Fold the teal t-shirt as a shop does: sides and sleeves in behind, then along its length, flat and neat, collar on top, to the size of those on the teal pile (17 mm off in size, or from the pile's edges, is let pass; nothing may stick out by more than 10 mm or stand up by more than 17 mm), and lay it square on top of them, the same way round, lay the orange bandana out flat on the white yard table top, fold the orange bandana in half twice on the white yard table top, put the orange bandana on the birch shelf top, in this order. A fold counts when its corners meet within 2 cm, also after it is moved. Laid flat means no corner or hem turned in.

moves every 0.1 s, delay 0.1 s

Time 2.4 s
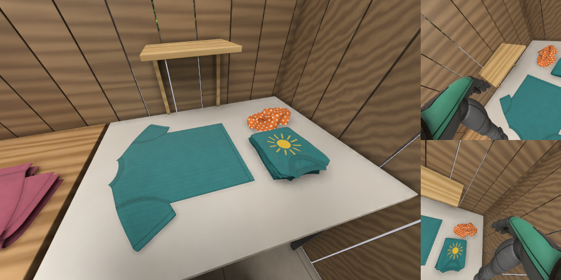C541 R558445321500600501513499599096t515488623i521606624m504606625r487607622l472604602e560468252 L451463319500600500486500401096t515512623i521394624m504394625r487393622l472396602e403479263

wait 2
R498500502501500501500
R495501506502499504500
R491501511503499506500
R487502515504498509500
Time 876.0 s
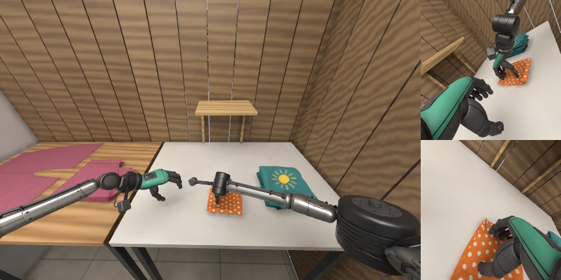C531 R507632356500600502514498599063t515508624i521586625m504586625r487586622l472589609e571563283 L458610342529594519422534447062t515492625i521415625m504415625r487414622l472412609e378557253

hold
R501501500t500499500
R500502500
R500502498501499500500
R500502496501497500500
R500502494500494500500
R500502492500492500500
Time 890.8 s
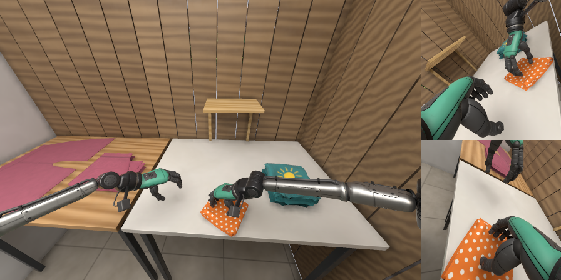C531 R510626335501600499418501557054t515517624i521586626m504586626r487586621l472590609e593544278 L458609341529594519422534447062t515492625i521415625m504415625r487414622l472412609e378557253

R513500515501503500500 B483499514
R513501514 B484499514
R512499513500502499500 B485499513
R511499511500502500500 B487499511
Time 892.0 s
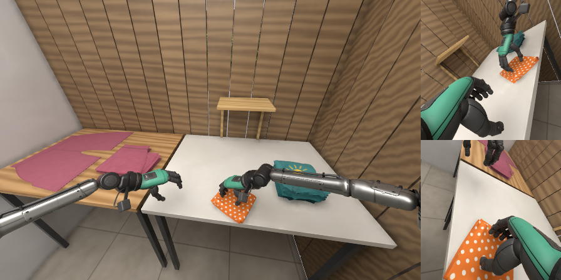C531 R520626346501600500423501563054t515517624i521586626m504586626r487586621l472590609e594545278 L459609342529594519422534447062t515492625i521415625m504415625r487414622l472412609e378557254

hold
hold
R501499500500501500500 L501499499500499500500
R502500501500503500500 L503500498501498499500
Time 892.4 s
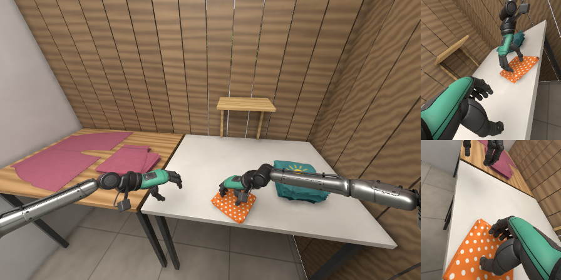C531 R520626346501600499423501563054t515517624i521586626m504586626r487586621l472590609e594545278 L458609342529594519422534447062t515492625i521415625m504415625r487414622l472412609e378557253

R504500502500504500500 L504500497501497499500
R504500502500505500500 L505501496501496499500
R505499503500507500500 L506500495501494499500
R506500503500508500500 L508501493502493498500
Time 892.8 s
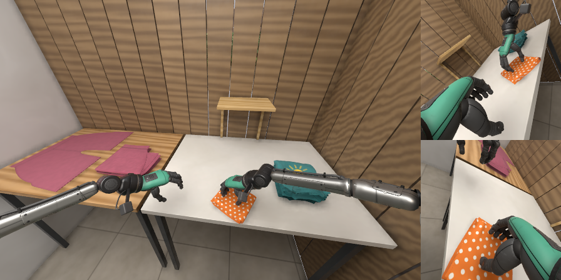C531 R521626346501600499426501567054t515517624i521586626m504586626r487586621l472590609e594545278 L460610341529593521425536445062t515492625i521415625m504415625r487414622l472412609e378556253

R508500503500509500500 L509501492502492498500
R508500503500510500500 L511501492503492498500
R508500504501511500500 L513501491503493498500
R507500504501511500500 L514500490503492497500e503517489
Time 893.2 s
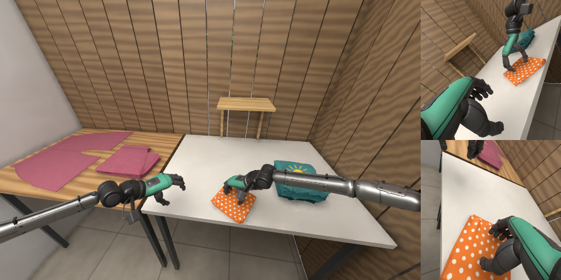C531 R524626348500600499435501576054t515517624i521586626m504586626r487586621l472590609e596544277 L463610338528592527432539438062t515492625i521415625m504415625r487414622l472412609e377555251

R507500503500511500500 L514501490502492497500
R506500503500511500500 L512501492503491497500
R506500503500511500500 L511501492503491498500
R505501502500511500500e500501499 L510501492503491498500
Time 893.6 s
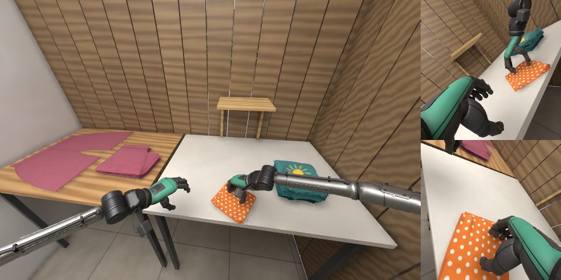C531 R527626349500600500448500585054t515517624i521586626m504586626r487586621l472590609e597545276 L469610335529590533441544433062t515492625i521415625m504415625r487414622l472412609e379564245

R505501502500509500500 L511501492503492498500
R504502502500506500500 L512502492504493497500
R504504501500504500500 L512503492504494498500
R504505501501504500500 L512503492504494498500
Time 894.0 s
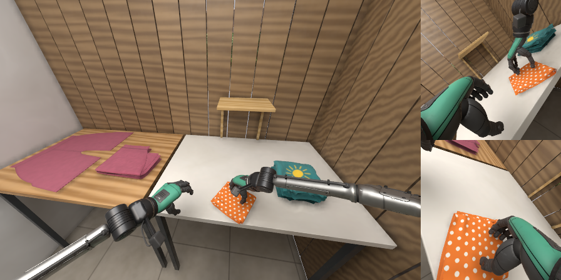C531 R529627350500600500459500591054t515517624i521586626m504586626r487586621l472590609e597546276 L473611332528587540451549428062t515492625i521415625m504415625r487414622l472412609e387579235

R503506501500504500500 L512503492504494498500
R502506501500504500500 L512504491504494498500
R501504500 L512503491504495498500
R500504500 L511503492504495498500
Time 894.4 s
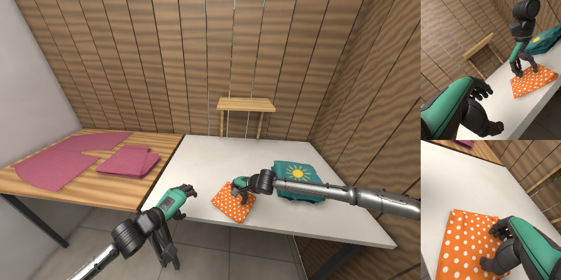C531 R530630351500600500464500593054t515517624i521586626m504586626r487586621l472590609e596548276 L478613329526584547458554427062t515492625i521415625m504415625r487414622l472412609e398589225

R500504500 L510503493504495498500
R500504500 L509504493503495498500
R500503500 L508503494503496498500
R499502500 L507503495502497499500e516506487
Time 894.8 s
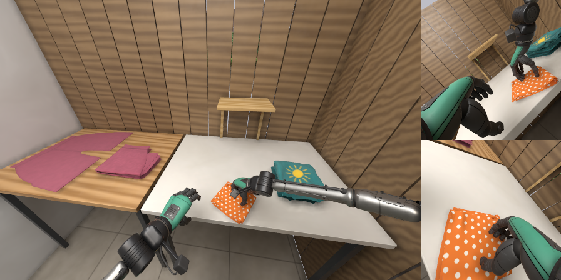C531 R530631351500600500465500594054t515517624i521586626m504586626r487586621l472590609e596549276 L482614326525581554465559427062t515492625i521415625m504415625r487414622l472412609e409595216

R499502499 L505502497502498499500
L504501498501498499500
R500502500 L502500499
hold
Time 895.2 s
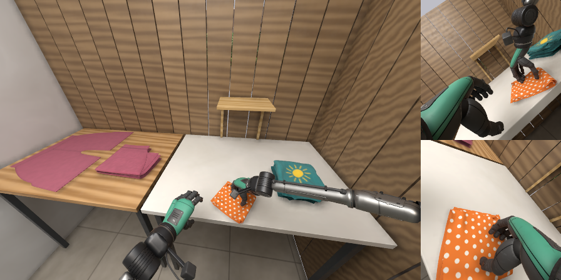C531 R530631351500600500465499594054t515517624i521586626m504586625r487586621l472590609e596549276 L484614325524579557469561428062t515492625i521415625m504415625r487414622l472412609e415597211

hold
hold
R500502499
R499502498499498499500
hold
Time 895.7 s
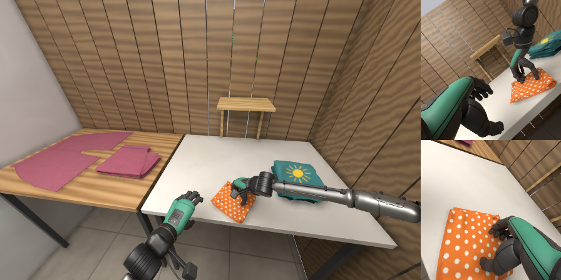C531 R530631351500600501465499594054t515517624i521586626m504586625r487586621l472590609e596549276 L484614325524579557469562428062t515492625i521415625m504415625r487414622l472412609e415597211

R498502498500497500500
R498502497500496500500
R498502496499496500500
R498502496499495500500
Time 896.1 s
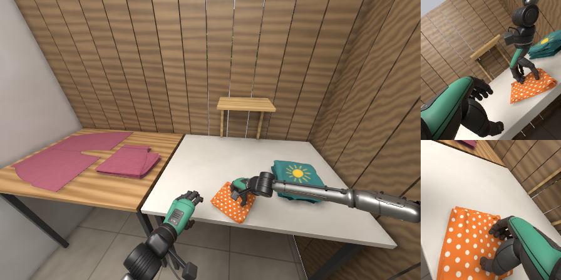C531 R529631350500600501460499592053t515517624i521586626m504586625r487586621l472590609e596549276 L484614325524579557469562428062t515492625i521415625m504415625r487414622l472412609e415597211

R498502495499495500500
R497502495499494500500
R497502495499494500500
R497502495500493500500e500495501
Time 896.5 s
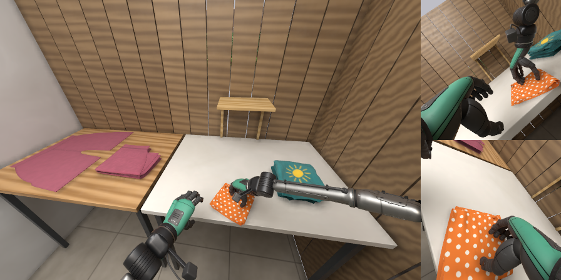C531 R528631349500600500454500589053t515517624i521586626m504586625r487586621l472590609e596548276 L484614325524579557469562428062t515492625i521415625m504415625r487414622l472412609e415597211

R498502495500493500500
R498502495499494500500
R497502495499494500500
R497502495499494500500
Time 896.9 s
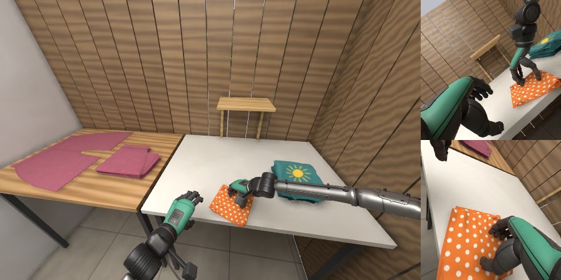C531 R527632347500600501447499585053t515518624i521586626m504586625r487586621l472590609e597547276 L484615325524579557469562428062t515492625i521415625m504415625r487414622l472412609e415597211

R497502495499494500500
R498502495499494500500
R497502494499493500500
R498502494499493500500
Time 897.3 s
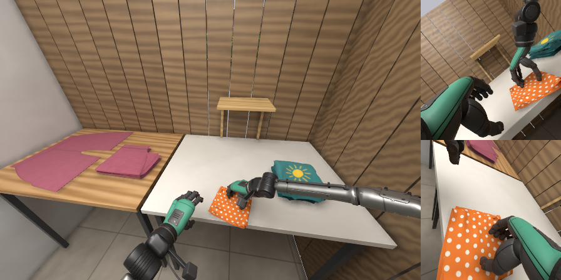C531 R526632346500600501440500580053t515518624i521586626m504586625r487586621l472590609e597546276 L484615325524579557469562428062t515492625i521415625m504415625r487414622l472412609e415597211

R497502495499494500500
R498502495500494500500
R497502494500494500500
R498502494499493500500
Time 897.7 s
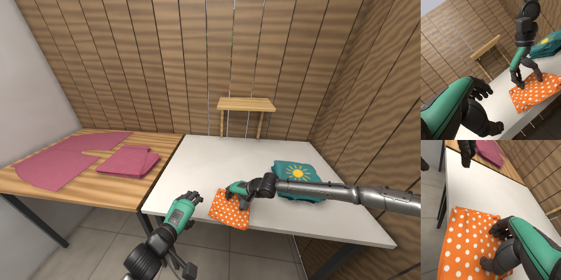C531 R525632344500600501433499574053t515518624i521586626m504586625r487586621l472590609e597545276 L484615325524579557469562428062t515492625i521415625m504415625r487414622l472412609e415597211

R498502495499493500500
R498502495499494500500
R498502495499495500500
R498502495499495500500
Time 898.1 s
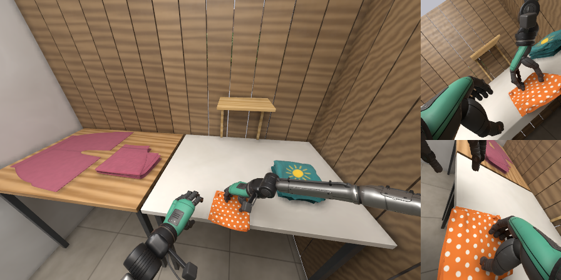C531 R524632342500600501427499568053t515518624i521586626m504586625r487586621l472590609e597544276 L484615325524579557469562428062t515492625i521415625m504415625r487414622l472412609e415597211

R498502496500495499500
R499502496500496499500
R499502496499497500500
R499502497499497500500e499498501
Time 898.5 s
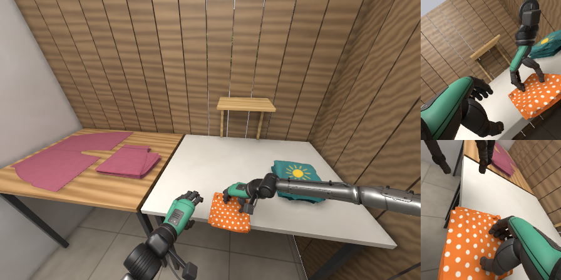C531 R523632341500600501423499564053t515518624i521586626m504586625r487586621l472590609e597544276 L484615325524579557469562428062t515492625i521415625m504415625r487414622l472412609e415597211

hold
hold
hold
L500501500
L502503500e498500502
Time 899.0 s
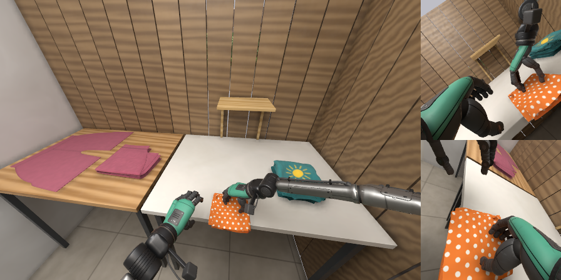C531 R523632341500600501422499562053t515518624i521586626m504586625r487586621l472590609e597544276 L484614325524579557469562428062t515492625i521415625m504415625r487414622l472412609e415597211

L504508499498499501500e497500505
L506513497497499502500e496501507
L508517496497498502500e495501509
L509521495497496502500e493501512
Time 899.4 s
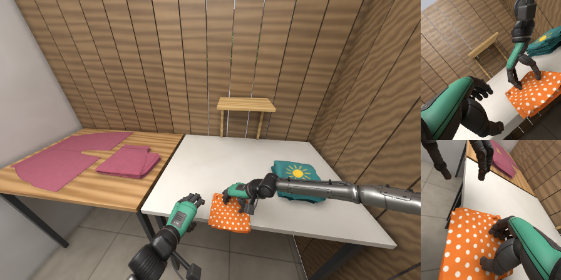C531 R523632341500600501422499562053t515517624i521586626m504586625r487586621l472590609e597544276 L486618324522581555469559426062t515492625i521415625m504415625r487414622l472412609e414597213

L509522494498495503500e492500515
L508523493500495503500e491499516
L507520493503495502500e490498517
L506516493506495500500e490498518
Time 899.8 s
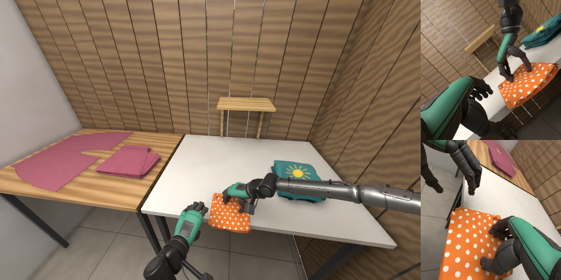C531 R523632341500600501422499562053t515517624i521586626m504586625r487586621l472590609e597544276 L489627321516582555472557423062t515492625i521415625m504415625r487414622l472412609e412597218

L506512492509496499500e489497518
L507508490511498497500e489497518
L508503489513500495500e490496517
L508500487514503494500e491496515
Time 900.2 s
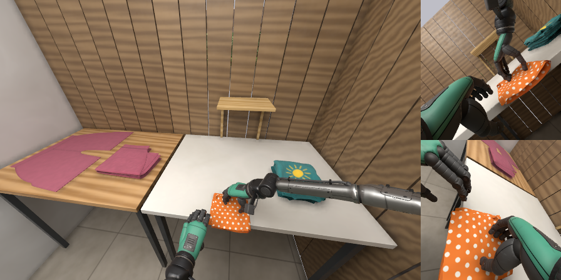C531 R523631341500600501422499562053t515517624i521586626m504586625r487586621l472590609e597544276 L492631318515574566477567430062t515492625i521415625m504415625r487414622l472412609e407596225

L509498485513505493500e492495514
L509498484512506493500e493496512
L508496485510507494500e494496510
L506497487507506495500e495497507
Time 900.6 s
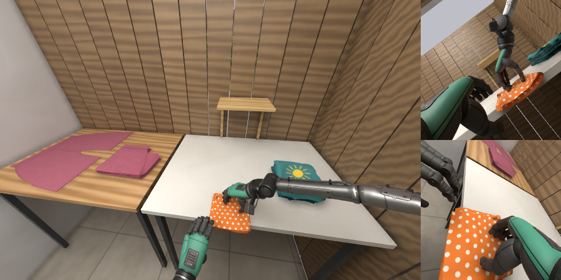C531 R523632341500600501422499562053t515517624i521586626m504586625r487586621l472590609e597544276 L496630313525559577480581445062t515492625i521415625m504415625r487414622l472412609e404594231

L504498491504505496500
hold
L501500499501501500500
hold
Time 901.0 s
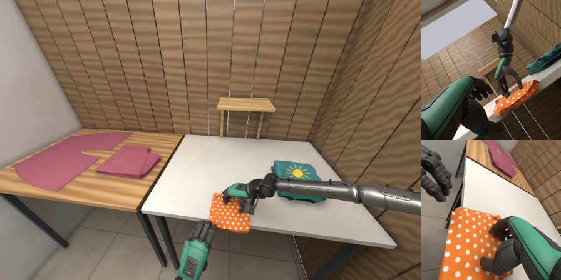C531 R523632341500600501422499562053t515517624i521586626m504586625r487586621l472590609e597544276 L497629310532553578480585451062t515492625i521415625m504415625r487414622l472412609e402593233

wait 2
R500501498
hold
R501499499
R501498500
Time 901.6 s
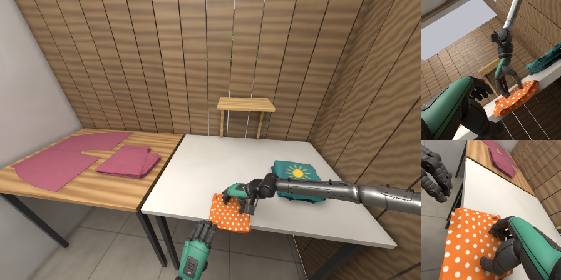C531 R523632340500600501422500562053t515517624i521586626m504586625r487586621l472590609e597544276 L498629310532553579480585451062t515492625i521415625m504415625r487414622l472412609e402593233

R500496500
R499494500500499500500
R499491499500498500500
R498490499500497500500
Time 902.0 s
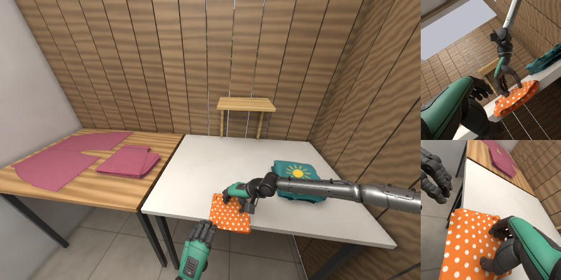C531 R523630340500600500421500562053t515517624i521586626m504586626r487586621l472590609e597543276 L498629310532553579480585451062t515492625i521415625m504415625r487414622l472412609e402593232

R496492499500495500500
R494496498500492500500
R492498498499490500500
R489498498500488500500
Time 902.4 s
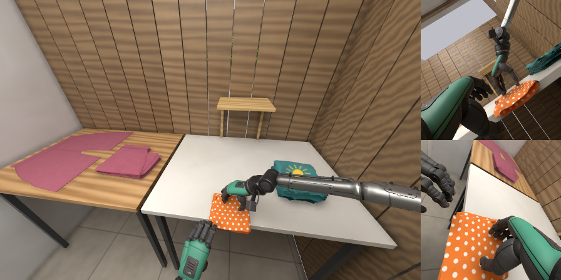C531 R522627340500600500417500556053t515517624i521586626m504586626r487586621l472590609e597543276 L498629310532553579480585451062t515492625i521415625m504415625r487414622l472412609e402593233

R487499497500488500500
R485499497500488500500
R485500497500488500500
R486499498500488499500
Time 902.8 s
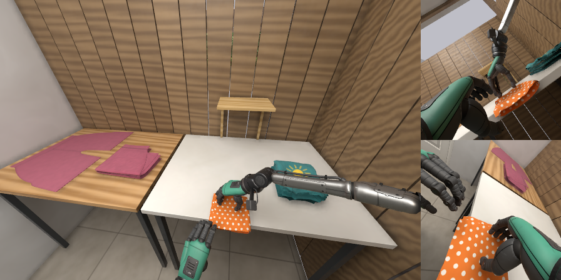C531 R517627339500600500409500542053t515517624i521586626m504586626r487586621l472590609e595546277 L498629310532553579480585451062t515492625i521415625m504415625r487414622l472412609e402593233

R487500498500489499500
R488499498500489500500
R492500498500489500500e490504505
R494500499499490500500
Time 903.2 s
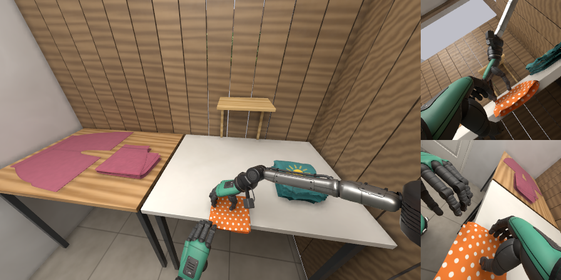C531 R512627338501600500404501526053t515517624i521586626m504586626r487586621l472590609e590549279 L498629310532553579480585451062t515492625i521415625m504415625r487414622l472412609e402593232

R497500500500493500500
hold
R500501500500499500500
hold
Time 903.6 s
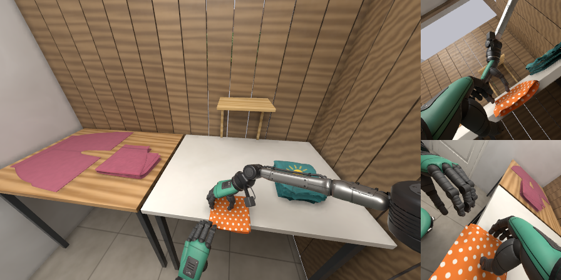C531 R510627338501600500401501516053t515517624i521586626m504586626r487586621l472590609e588550280 L498630310532553579480585451062t515492625i521415625m504415625r487414622l472412609e403593233

hold
hold
Rt497482500i500509500m500509500r500509500l500506498
Rt496481501
Rt496483501
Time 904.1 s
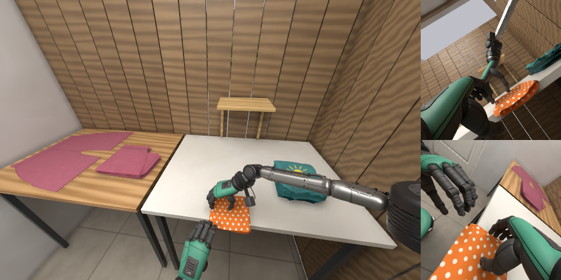C531 R510627338501600500401501516059t515514624i521588626m504588626r487588621l472591609e588551280 L498630310532553579480585451062t515492625i521415625m504415625r487414622l472412609e402593233

Rt497485498
Rt498489498
hold
hold
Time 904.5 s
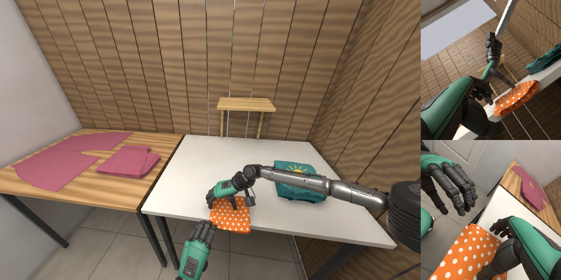C531 R510627338501600500401501516088t510492624i521595626m504595626r487595621l472595607e588551280 L498630310532553579480585451062t515492625i521415625m504415625r487414622l472412609e402593233

hold
hold
R501501499
R501502499
R502503499
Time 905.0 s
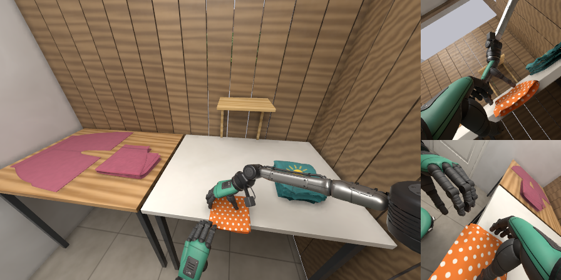C531 R510628338501600500401501516091t510488623i521595626m504595626r487595621l472595607e588551280 L498630310532553579480585451062t515492625i521415625m504415625r487414622l472412609e402593233

R502504500500501500500
R502504500
R501505499500501500500
R501504500
